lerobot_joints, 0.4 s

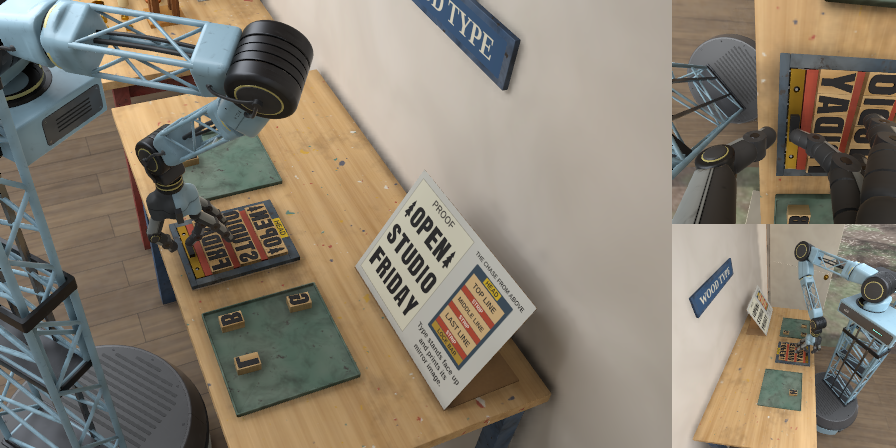R joints 79 81 23 142 29 -49 -59, 250 -184 922, 3 -3 -100, 79 -61 4, 18, tips 0 -23 176, 30 108 169, 0 18 177, -30 106 170. Torso joints 860. Base. Camera -603 -1003 2139, 64 31 -71, 49 -87 5
{"j1.pos": 78.8, "j2.pos": 81.4, "j3.pos": 23.5, "j4.pos": 142.3, "j5.pos": 29.5, "j6.pos": -48.9, "j7.pos": -58.9, "grip.pos": 12, "thumb_x.pos": 0.0, "thumb_y.pos": -22.5, "thumb_z.pos": 175.5, "index_x.pos": 30.3, "index_y.pos": 108.2, "index_z.pos": 169.2, "middle_x.pos": 0.0, "middle_y.pos": 18.3, "middle_z.pos": 177.4, "ring_x.pos": -30.3, "ring_y.pos": 106.1, "ring_z.pos": 170.1, "t1.pos": 860.4, "forward.pos": 0.0, "left.pos": 0.0, "turn_left.pos": 0.0}

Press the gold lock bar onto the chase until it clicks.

{"j1.pos": 78.3, "j2.pos": 83.1, "j3.pos": 22.6, "j4.pos": 140.6, "j5.pos": 29.0, "j6.pos": -48.6, "j7.pos": -58.7, "grip.pos": 13, "thumb_x.pos": 0.0, "thumb_y.pos": -22.5, "thumb_z.pos": 175.5, "index_x.pos": 30.3, "index_y.pos": 123.4, "index_z.pos": 158.2, "middle_x.pos": 0.0, "middle_y.pos": 20.6, "middle_z.pos": 178.0, "ring_x.pos": -30.3, "ring_y.pos": 123.2, "ring_z.pos": 158.2, "t1.pos": 860.2, "forward.pos": 0.0, "left.pos": 0.0, "turn_left.pos": 0.0}
